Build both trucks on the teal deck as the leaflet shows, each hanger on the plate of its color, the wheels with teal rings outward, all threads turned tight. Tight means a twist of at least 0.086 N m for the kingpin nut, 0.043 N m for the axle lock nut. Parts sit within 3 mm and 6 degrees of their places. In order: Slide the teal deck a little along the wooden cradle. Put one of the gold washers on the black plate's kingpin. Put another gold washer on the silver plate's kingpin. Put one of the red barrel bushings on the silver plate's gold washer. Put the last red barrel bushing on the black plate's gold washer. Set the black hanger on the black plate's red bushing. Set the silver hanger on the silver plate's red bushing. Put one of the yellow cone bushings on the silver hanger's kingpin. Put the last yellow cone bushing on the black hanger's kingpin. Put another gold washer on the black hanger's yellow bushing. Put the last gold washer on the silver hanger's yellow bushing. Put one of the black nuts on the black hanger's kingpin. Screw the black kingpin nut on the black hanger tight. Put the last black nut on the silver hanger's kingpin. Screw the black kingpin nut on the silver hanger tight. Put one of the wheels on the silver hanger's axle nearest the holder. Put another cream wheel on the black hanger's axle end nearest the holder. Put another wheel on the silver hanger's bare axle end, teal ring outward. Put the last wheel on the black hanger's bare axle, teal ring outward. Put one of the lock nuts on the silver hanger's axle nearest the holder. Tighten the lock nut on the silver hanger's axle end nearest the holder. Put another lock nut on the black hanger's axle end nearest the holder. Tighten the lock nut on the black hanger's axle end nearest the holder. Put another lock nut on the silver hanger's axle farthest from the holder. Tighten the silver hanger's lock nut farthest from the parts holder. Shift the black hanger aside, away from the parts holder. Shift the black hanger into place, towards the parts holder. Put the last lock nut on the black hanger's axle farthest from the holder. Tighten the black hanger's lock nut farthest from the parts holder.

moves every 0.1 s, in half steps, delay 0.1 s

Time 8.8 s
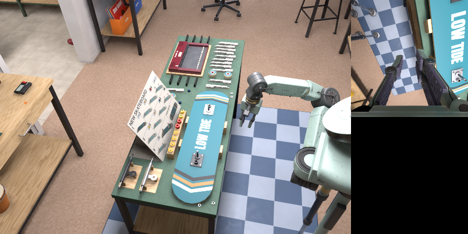C546 R566785500493600499412494546026e655760509

R498510485e476502511
hold
hold
hold
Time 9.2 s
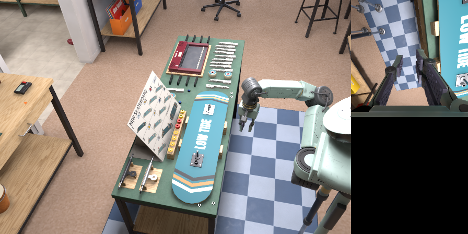C546 R566787496500600500411500545026e648760512

Re494510506
Re485524514
hold
Re491512508
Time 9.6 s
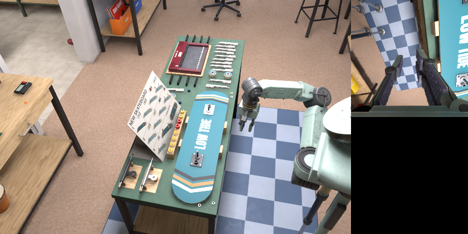C546 R566787496500600500411500545026e647763513

hold
hold
hold
B503500502
B513501509
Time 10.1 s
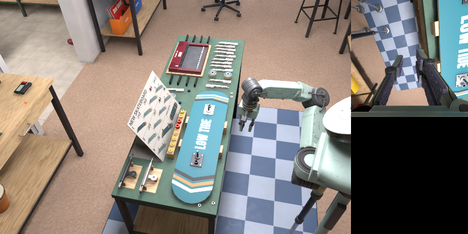C546 R566787497500600500411500545026e646764514

B528503520
B542505531
B553506539
B559507543
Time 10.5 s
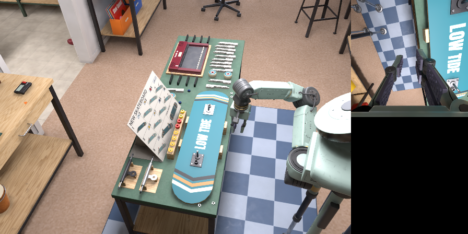C546 R553787494500600500408500540026e631764516

B560507543
B555507540
B547506535
R502498499 B534504526
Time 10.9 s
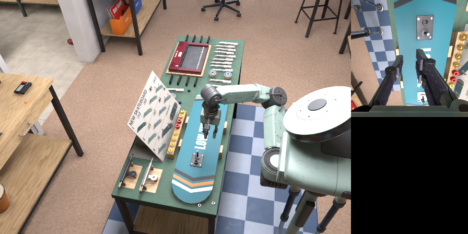C546 R519788487500600500404500529026e595764518

B519502515
hold
hold
hold
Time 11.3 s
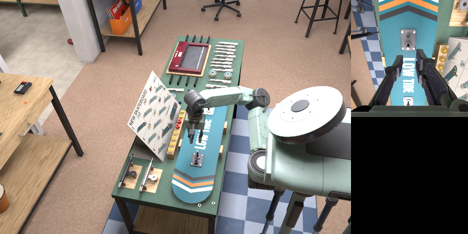C546 R506787483500600500403500524026e580764518

hold
hold
hold
R500518500e514494496
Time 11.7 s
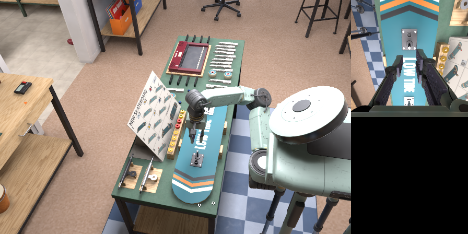C546 R507787483500600500403500524026e581764518

R500538500e526490493
R503558501e528504499
R503566501e519522507
R501562502
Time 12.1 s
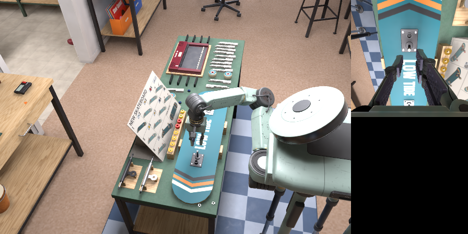C546 R507794483500600500403500524026e585763517

R501548502
R502526499
hold
hold
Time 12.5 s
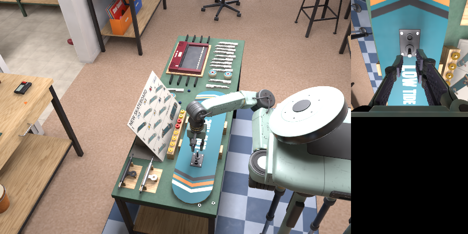C546 R507804483500600500403500524026e586768519

hold
hold
R500524500498502501500
R500548500
R499556503
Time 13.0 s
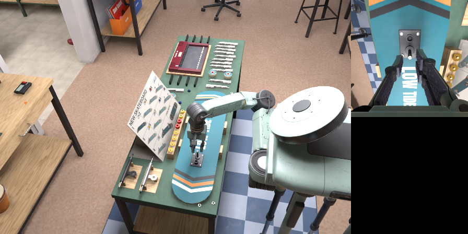C546 R507807483500600500403500525026e586769519

R500548500
R500530500
hold
hold
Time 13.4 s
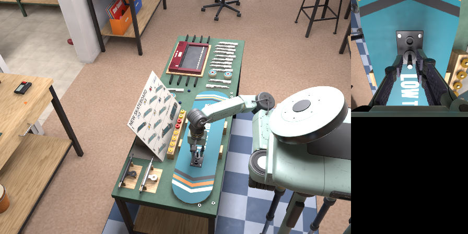C546 R507816483500600500403500525026e587774520

hold
R500500500500500500474
hold
hold
hold
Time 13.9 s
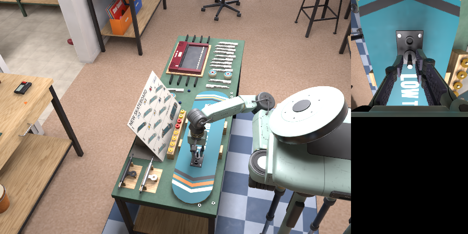C546 R507816483500600500403500525022e587774520

hold
hold
hold
hold
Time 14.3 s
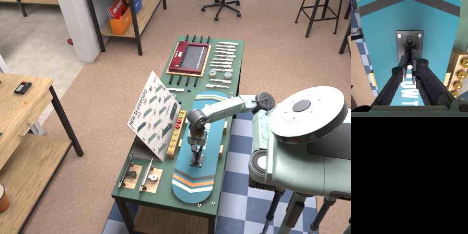C546 R507816483500600500403500525007e587774520

hold
hold
R502500511e511492495
R504500521e523486492
R508500531e530486491
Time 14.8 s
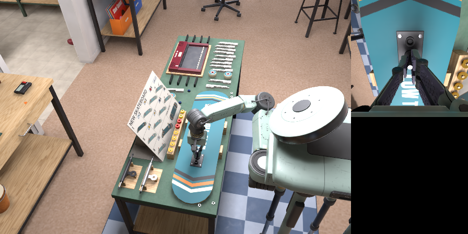C546 R507816483500600499403501525006e587773520

R510500534e527486490
R507500526e522490493
hold
R502498511
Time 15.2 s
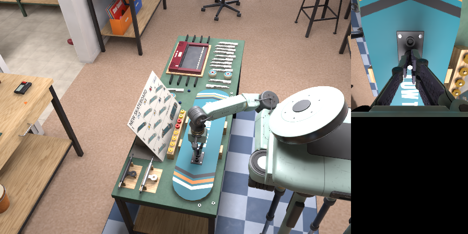C546 R508816487500600499403501525007e591771518

hold
R502498506501500502519
hold
hold
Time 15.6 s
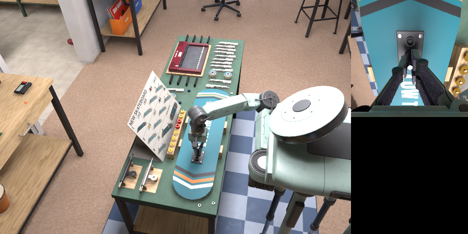C546 R508816488500600499403501525008e592770518

hold
hold
hold
hold
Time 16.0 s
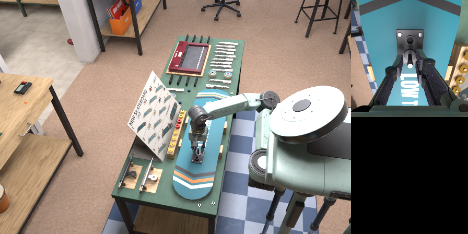C546 R508816488500600500403500525026e592771518

hold
R500480500
R497460499
R488442503
R477440508500500500514
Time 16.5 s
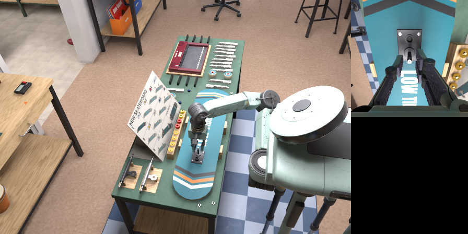C546 R508810488499600500403500525026e592769518

R449452516
R423472525
R408502527
R409528524
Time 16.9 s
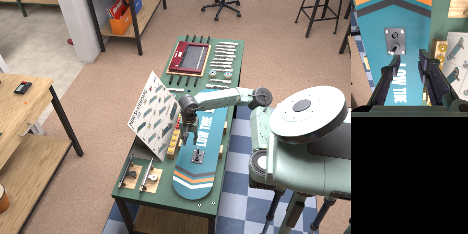C546 R496802492500600499403500525039e582764517

R411546523
R415554523
R429550519
R445538514
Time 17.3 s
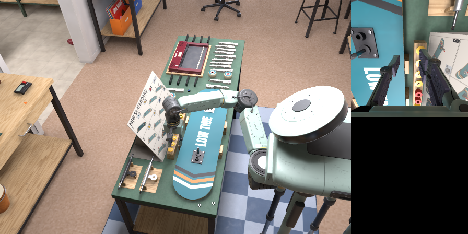C546 R478811497500600499403501525040e566766518

R470522509
hold
hold
hold
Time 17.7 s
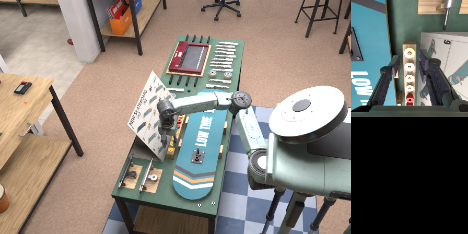C546 R473815498500600499403500525040e560769518

hold
R499518498500498500500
R498534497
R499544498
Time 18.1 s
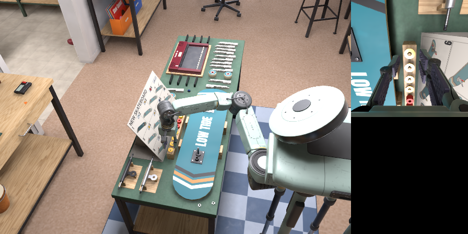C546 R473817498500600500403500524040e560769519

R500538500
R502524499
hold
hold
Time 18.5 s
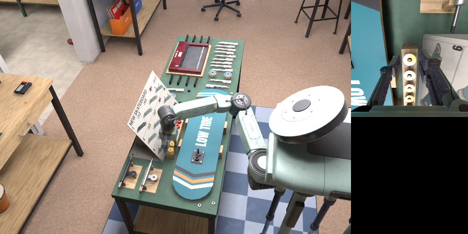C546 R473823498500600500403500524040e560773520

R500500500500500500473
hold
hold
hold
